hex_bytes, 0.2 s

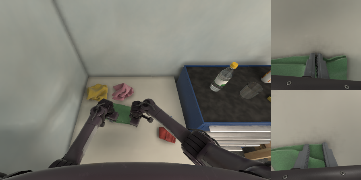R 10 828 318, 0 100 0, -38 0 -93, 27. L -165 828 334, -1 100 -1, -94 -1 35, 3. Base. Head 0 54. Camera 1644, 0 81 58, 100 0 0

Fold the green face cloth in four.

8037EE7F68027F97F7CFA800800800800800800FFF800800800800800
